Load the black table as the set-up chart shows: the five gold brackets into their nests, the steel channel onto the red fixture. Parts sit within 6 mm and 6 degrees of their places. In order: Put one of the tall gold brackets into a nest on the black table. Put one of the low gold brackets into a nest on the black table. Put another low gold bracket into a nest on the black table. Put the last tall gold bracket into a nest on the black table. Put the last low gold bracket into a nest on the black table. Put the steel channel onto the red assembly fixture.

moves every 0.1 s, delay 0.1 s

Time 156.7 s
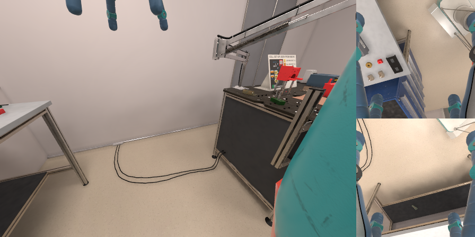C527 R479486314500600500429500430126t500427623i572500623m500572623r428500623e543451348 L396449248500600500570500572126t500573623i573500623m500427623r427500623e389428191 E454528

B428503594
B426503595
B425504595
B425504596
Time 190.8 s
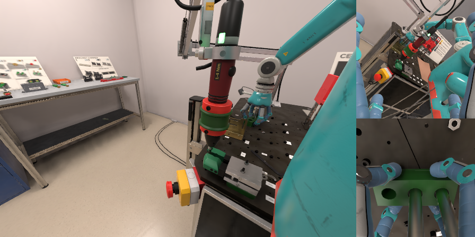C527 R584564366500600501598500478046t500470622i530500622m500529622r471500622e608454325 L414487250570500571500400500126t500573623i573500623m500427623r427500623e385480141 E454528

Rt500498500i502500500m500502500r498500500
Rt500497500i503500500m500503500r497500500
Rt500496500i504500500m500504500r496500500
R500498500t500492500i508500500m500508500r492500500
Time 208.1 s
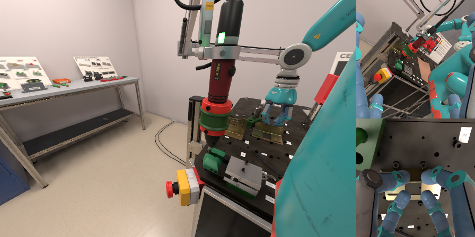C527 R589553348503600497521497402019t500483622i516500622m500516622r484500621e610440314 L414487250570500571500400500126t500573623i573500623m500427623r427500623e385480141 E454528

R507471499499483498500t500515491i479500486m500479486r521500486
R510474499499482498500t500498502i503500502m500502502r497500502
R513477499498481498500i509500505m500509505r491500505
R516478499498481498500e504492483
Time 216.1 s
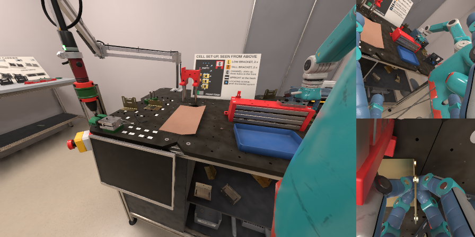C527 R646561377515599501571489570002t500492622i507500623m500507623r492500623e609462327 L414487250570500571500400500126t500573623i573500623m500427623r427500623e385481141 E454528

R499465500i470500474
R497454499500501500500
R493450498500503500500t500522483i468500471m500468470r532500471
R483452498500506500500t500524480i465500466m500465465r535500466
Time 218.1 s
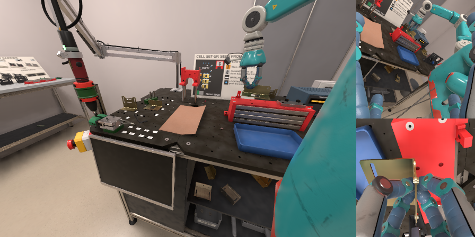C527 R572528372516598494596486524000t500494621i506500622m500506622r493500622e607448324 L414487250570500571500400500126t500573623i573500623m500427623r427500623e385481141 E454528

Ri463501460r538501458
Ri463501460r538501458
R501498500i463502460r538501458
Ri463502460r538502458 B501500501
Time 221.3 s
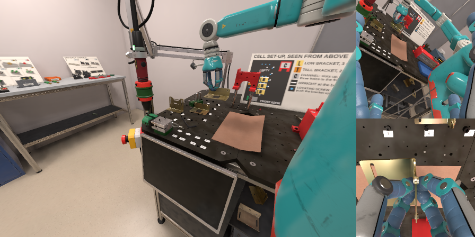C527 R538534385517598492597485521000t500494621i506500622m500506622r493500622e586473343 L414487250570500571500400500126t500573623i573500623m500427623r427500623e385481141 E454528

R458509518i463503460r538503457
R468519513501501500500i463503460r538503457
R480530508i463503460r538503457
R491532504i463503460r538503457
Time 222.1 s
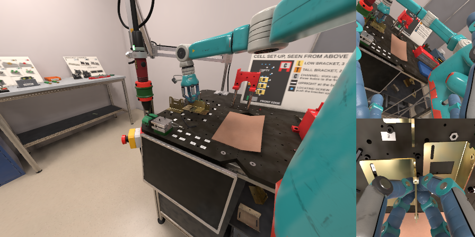C527 R519551393517598493597484520000t500494621i506500622m500506622r493500622e562486348 L414487250570500571500400500126t500573623i573500623m500427623r427500623e385481141 E454528

Ri463503460r538503457
Ri463503460r538503457
Ri463503460r538503457
R500502499i463503460r538503457
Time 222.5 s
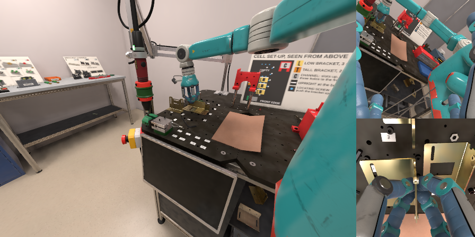C527 R519552393517598493597484520000t500494621i506500622m500506622r493500622e563487348 L414487250570500571500400500126t500573623i573500623m500427623r427500623e385481141 E454528

R500509499i463503460r538503457
R499515498500501499500t500526478i463503461r538503458
R499516498i463503461r538503458
R500514499i463503461r538503457
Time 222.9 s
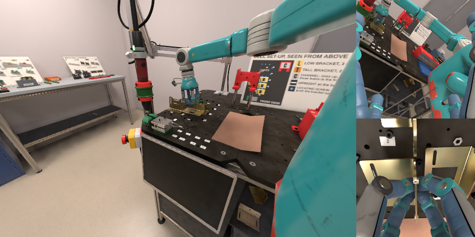C527 R518556393518598493597484519000t500494621i506500622m500506622r493500622e561489348 L414487250570500571500400500126t500573623i573500623m500427623r427500623e385481141 E454528

R501510500i463504461r538503457
R501506500t500515491i477502484m500476482r524502482
R501502501t500500499i499500500m500499500r501500500
Rt500499500i501500500m500501500r499500500
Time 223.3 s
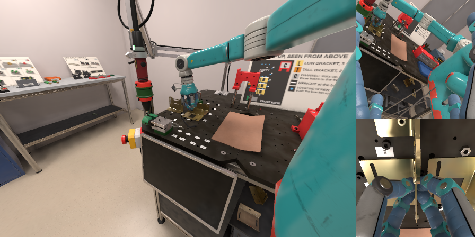C527 R518561393518598493597484519000t500494621i506500622m500506622r493500622e560491348 L414487250570500571500400500126t500573623i573500623m500427623r427500623e385481141 E454528

Rt500498500i502500500m500503500r497500500
Rt500497499i503500499m500503499r497500499
Rt500491500i509500499m500510499r491500499
Rt500488501i512500500m500512500r488500500
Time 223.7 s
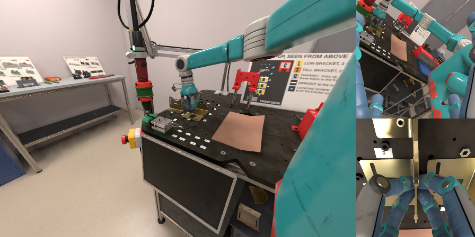C527 R518561393518598493597484519006t500491622i509500623m500510623r490500622e560491348 L414487250570500571500400500126t500573623i573500623m500427623r427500623e385481141 E454528

Rm500510501r490500501
R501497499t500498501i504500501m500503501r497500501
R501485498500501500500i500500501r501500501
R500473497501504501500m500498500
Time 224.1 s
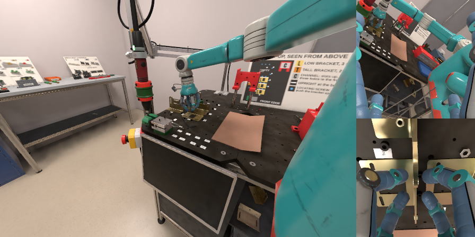C527 R518561393518598493597483519027t500480623i519500622m500519623r480500622e560491348 L414487250570500571500400500126t500573623i573500623m500427623r427500623e385481141 E454528

R498472492503509502500
R496480484503514503500i499500500
R494489479503517503500
R493494477504517504500
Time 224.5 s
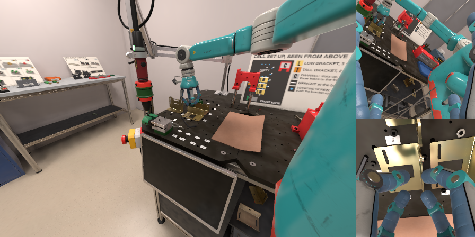C527 R517552390515599494599486506023t500482623i518500623m500518623r482500623e566487348 L414487250570500571500400500126t500573623i573500623m500427623r427500623e385481141 E454528

R492497476504517504500
R492497476503518504500
R492498476502518504500
R493498477502517504500
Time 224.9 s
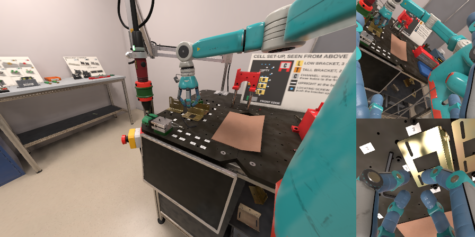C527 R513551380508600497598492480023t500482623i518500623m500518623r482500623e572486347 L414487250570500571500400500126t500573623i573500623m500427623r427500623e385481141 E454528

R493498477502517504500
R493497478502517504500
R495498485501511503500
R498498494
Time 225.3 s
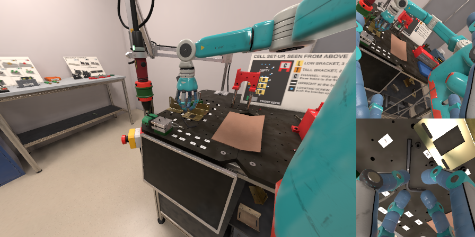C527 R510551372502600499591498459023t500482623i518500623m500518623r482500623e577485346 L414487250570500571500400500126t500573623i573500623m500427623r427500623e385481141 E454528

hold
hold
R501510494500501500500
R502522488
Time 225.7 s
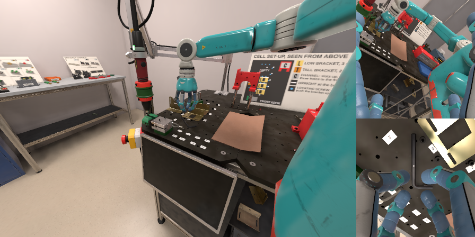C527 R509551369500600500588500453023t500482623i518500623m500518623r482500623e577485346 L414487250570500571500400500126t500573623i573500623m500427623r427500623e385481141 E454528

R502527489500501500500
R501525495
R500520498
R500514499
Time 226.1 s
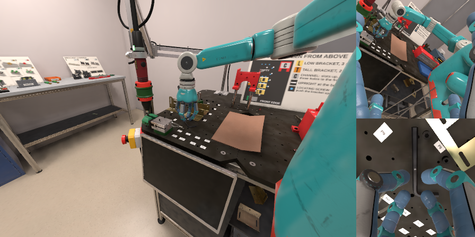C527 R509561366500600500587500452023t500482623i518500623m500518623r482500623e577490345 L414487250570500571500400500126t500573623i573500623m500427623r427500623e385481141 E454528

R501507500501500500500
hold
hold
Rt500503500i496500500m500496500r504500500
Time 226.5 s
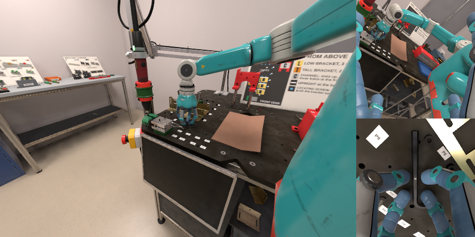C527 R509565366500600501588500452023t500482623i518500623m500518623r483500623e577493345 L414487250570500571500400500126t500573623i573500623m500427623r427500623e385481141 E454528

Rt500504500r505500500
Rt500504500i495500500m500495500
Rt500504500i495500500m500495500r505500500
Rt500504500i495500500m500495500r505500500
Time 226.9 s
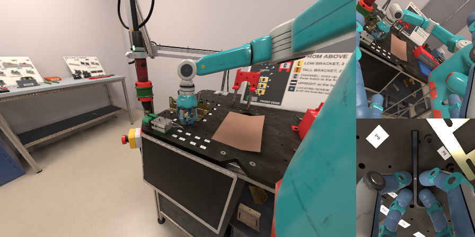C527 R509565366500600501588500452017t500485623i515500623m500515623r486500623e577492345 L414487250570500571500400500126t500573623i573500623m500427623r427500623e385481141 E454528

Rt500504500i496500500m500495500
Rt500500499i499500499m500499499r502500499
Rt500503498i494500496m500494496r506500496
Rt500504497i493500495m500493495r507500495
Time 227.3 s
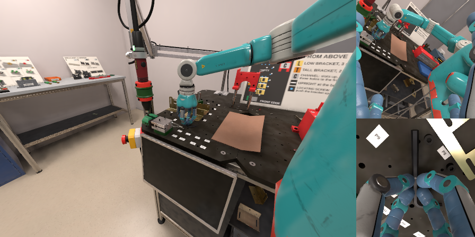C527 R509565366500600501588500452009t500489623i511500623m500511623r489500623e577492345 L414487250570500571500400500126t500573623i573500623m500427623r427500623e385481141 E454528

Rr507500496
Rt500503499i495500498m500495498
Ri494500497m500494497r507500496
Rt500504498i493500496m500492496r509500495
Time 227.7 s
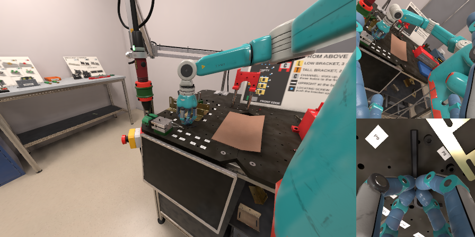C527 R509566366500600501588500452006t500490621i509500621m500509621r491500622e577493345 L414487250570500571500400500126t500573623i573500623m500427623r427500623e385481141 E454528

R501498498t500505497i491500495m500491495r510500495
R505499491i490500495m500490495r511500494
R509499484500501500500t500505497e509493499
R512499479500505500500
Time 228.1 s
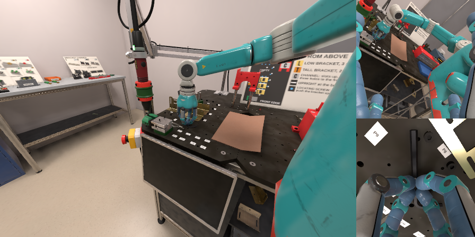C527 R510566364500600501587500452005t500491621i509500621m500509622r491500622e578492344 L414487250570500571500400500126t500573623i573500623m500427623r427500623e385481141 E454528

R513499479500509500500
R512499482500513500500
R511499484500515500500m500490494
R510499484499516500500
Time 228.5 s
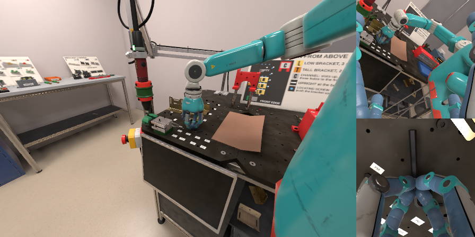C527 R515566356500600501581501441005t500491621i508500622m500509622r491500622e583489343 L414487250570500571500400500126t500573623i573500623m500427623r427500623e385481141 E454528

R510499485499516499500
R510499486500516499500
R509499487500514500500t500503498i493500496m500492496r508500496
R506499492500509500500t500501500i498500499m500497499r503500499
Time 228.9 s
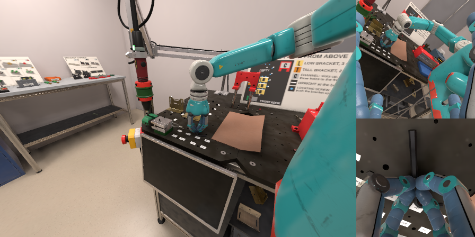C527 R519566350501600501565500424005t500491621i508500622m500509622r491500622e587488342 L414487250570500571500400500126t500573623i573500623m500427623r427500623e385481141 E454528

R502499497t500499500i501500500m500501500r499500500
R500499499t500498500i502500500m500502500r498500500
Rt500497500i503500500m500504500r496500500
Rt500497500i504500500m500504500r496500500
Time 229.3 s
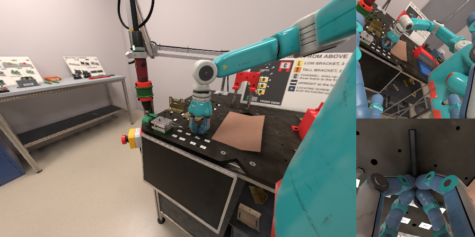C527 R520566348501600501558500419008t500489621i510500622m500510622r490500622e589488341 L414487250570500571500400500126t500573623i573500623m500427623r427500623e385481141 E454528

Rt500497500
Rr497500500
hold
Rt500501500
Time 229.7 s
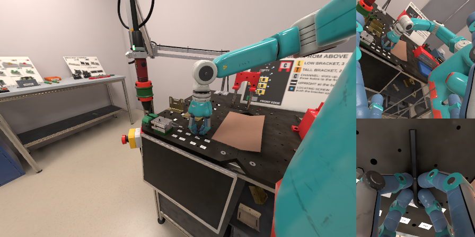C527 R520566348501600500559500419014t500486621i513500622m500513622r487500622e589488341 L414487250570500571500400500126t500573623i573500623m500427623r427500623e385481141 E454528

Rt500501500m500501500
hold
hold
R502480500500501500500t500496501i505500501m500504501r496500501
